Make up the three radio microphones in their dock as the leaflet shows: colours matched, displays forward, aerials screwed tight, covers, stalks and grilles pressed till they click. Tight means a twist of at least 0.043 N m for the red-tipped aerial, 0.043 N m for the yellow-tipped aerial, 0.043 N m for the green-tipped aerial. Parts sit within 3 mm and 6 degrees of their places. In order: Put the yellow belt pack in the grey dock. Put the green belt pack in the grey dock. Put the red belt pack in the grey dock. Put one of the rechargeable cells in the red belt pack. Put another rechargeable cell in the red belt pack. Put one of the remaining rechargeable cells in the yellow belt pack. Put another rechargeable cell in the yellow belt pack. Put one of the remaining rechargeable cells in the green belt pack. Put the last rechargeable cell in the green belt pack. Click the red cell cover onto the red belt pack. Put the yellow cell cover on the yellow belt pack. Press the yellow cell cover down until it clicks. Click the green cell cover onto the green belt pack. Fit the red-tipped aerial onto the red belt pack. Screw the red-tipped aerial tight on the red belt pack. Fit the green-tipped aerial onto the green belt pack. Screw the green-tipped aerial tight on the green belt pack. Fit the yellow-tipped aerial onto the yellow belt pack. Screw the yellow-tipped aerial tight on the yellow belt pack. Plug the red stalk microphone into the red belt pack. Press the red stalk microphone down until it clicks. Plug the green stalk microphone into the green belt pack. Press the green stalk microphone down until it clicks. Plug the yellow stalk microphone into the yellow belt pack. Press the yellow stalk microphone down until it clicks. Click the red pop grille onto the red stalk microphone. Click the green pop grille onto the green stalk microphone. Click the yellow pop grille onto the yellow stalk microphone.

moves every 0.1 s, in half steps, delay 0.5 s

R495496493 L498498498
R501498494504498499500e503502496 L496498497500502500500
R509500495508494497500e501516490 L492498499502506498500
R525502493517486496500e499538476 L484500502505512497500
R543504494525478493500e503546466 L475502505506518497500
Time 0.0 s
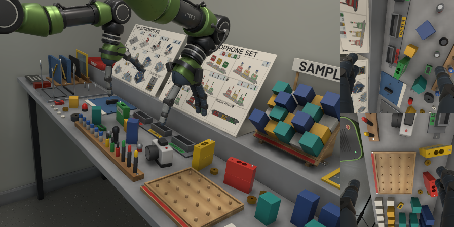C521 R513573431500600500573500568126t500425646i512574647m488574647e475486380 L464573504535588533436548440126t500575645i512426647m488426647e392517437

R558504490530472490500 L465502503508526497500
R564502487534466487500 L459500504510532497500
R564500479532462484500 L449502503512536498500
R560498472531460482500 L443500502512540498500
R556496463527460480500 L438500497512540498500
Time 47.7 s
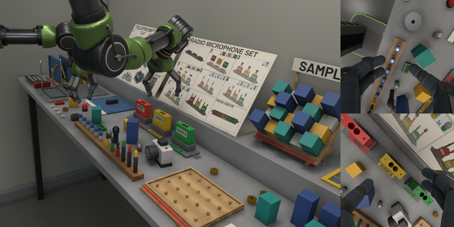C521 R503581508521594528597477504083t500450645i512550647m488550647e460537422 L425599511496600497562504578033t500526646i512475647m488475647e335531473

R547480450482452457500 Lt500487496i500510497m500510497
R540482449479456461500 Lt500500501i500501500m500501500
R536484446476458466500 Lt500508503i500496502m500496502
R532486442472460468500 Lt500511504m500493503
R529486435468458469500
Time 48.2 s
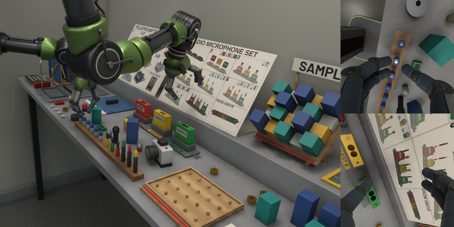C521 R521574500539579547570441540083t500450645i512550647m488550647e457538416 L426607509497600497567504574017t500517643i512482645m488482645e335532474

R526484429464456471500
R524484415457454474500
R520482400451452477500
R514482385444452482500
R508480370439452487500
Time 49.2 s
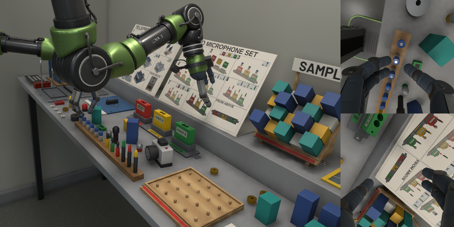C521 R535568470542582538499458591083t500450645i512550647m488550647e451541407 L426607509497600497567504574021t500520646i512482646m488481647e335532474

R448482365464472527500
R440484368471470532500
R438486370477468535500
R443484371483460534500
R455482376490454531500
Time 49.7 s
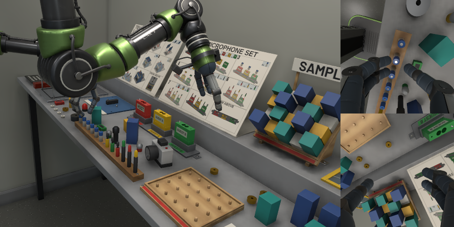C521 R532564441531594514472495596083t500450645i512550647m488550647e445541400 L426607509497600497567504574021t500520646i512482646m488481647e335532474

R474482395493454521500
R491484420496460512500
R501490452497472504500
hold
hold
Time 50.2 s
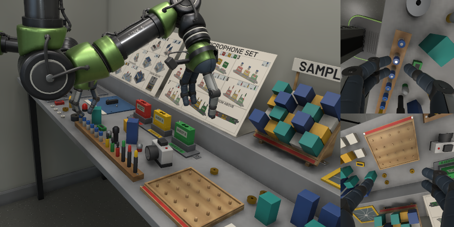C521 R520560413507600501449502586083t500450645i512550647m488550647e435541395 L426607509497600497567504574021t500520646i512482646m488481647e335532474

hold
hold
hold
hold
R498500500
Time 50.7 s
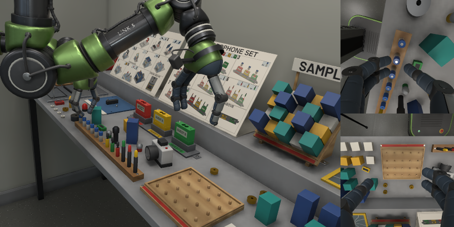C521 R518558400500600500431500573083t500450645i512550647m488550647e431541395 L426607508497600497567504574021t500520646i512482646m488481647e335532474

R498500502
hold
hold
R498500500
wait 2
L498512500
L498524502
L498534502
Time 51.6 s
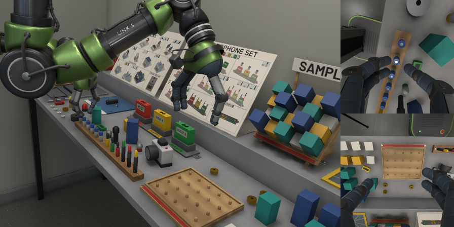C521 R518558401500600500431500573083t500450645i512550647m488550647e431541395 L426607509497600497567504574021t500520646i512482646m488481647e335532474

L500534502
L500524500
hold
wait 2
L498500500
hold
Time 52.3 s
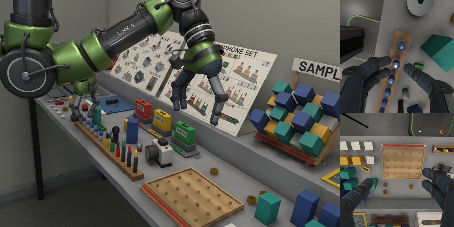C521 R518558401500600500431500573083t500450645i512550647m488550647e431541395 L426611509497600497567504574021t500520646i512482646m488481647e336532474

Lt500495500i500504500m500505500
hold
Lt500495500i500504500m500505500
Lt500495500i500504500m500505500
Lt500495500i500504500m500505500
Lt500495500i500504500m500505500
Lt500495500i500504500m500505500
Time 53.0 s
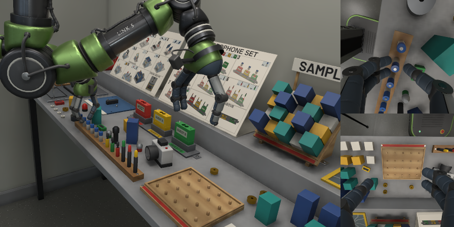C521 R518558401500600500431500573083t500450645i512550647m488550647e431541395 L426613509497600497567504574015t500517646i512484646m488484647e336532474

Lt500499500i500500501m500501500
Lt500496498i500502499m500503498
Lt500494496i500504497m500505497
Lt500494497i500505498
Lt500494498i500505498m500505498
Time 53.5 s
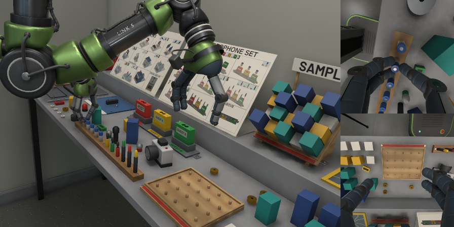C521 R518558401500600500431500573083t500450645i512550647m488550647e431541395 L426613509497600497567504574005t500511646i512488647m488490647e336532474

hold
hold
hold
hold
hold
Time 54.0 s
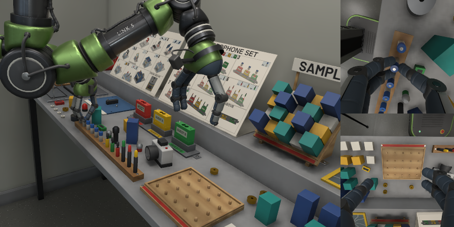C521 R518558401500600500431500573083t500450645i512550647m488550647e431541395 L426613509497600497567504574003t500510645i512489646m488491646e336532474

L500500500
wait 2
L500480500
L500458502
L504422503
L511396508500498500500
L535388521500494500500
L559396539500490500500
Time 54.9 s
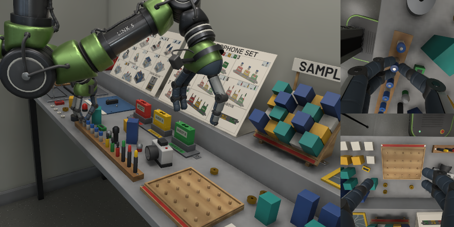C521 R518558401500600500431500573083t500450645i512550647m488550647e431541395 L426612509497600497567504574003t500509645i512489646m488491646e337533474

L587424557500484500500
L605452569500482502500
L616476577500480502500
L622488580500480500500
L622492580500480500500
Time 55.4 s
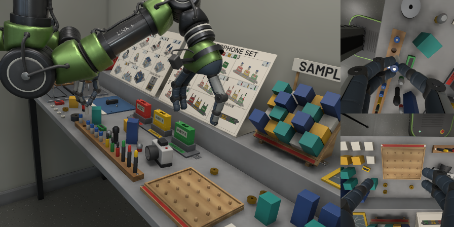C521 R518558401500600500431500573083t500450645i512550647m488550647e431541395 L430596511498600497566504575002t500509645i512489646m488491646e336532474

L620494578502480500500
L616496577502480500500
L611500572502482500500i500506498m500504499
L589508559500484498500
L563514541500490498500
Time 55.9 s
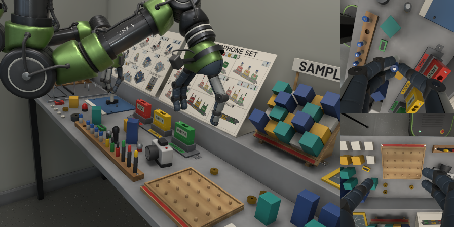C521 R519558401500600500431500573083t500450645i512550647m488550647e431541395 L454588528497600496554505584002t500509645i512489646m488491646e367541482

L533514523
hold
hold
hold
hold
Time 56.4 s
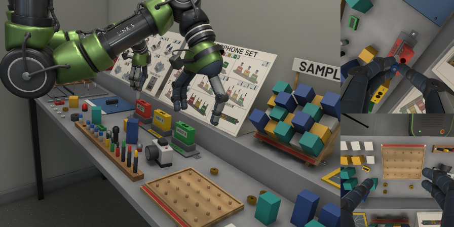C521 R519558401500600500431500573083t500450645i512550647m488550647e431541395 L476589541497600495544505590002t500509645i512489646m488491646e391540493

hold
L502500498498500500500
L503502496494500501500
L502504498
L500504498
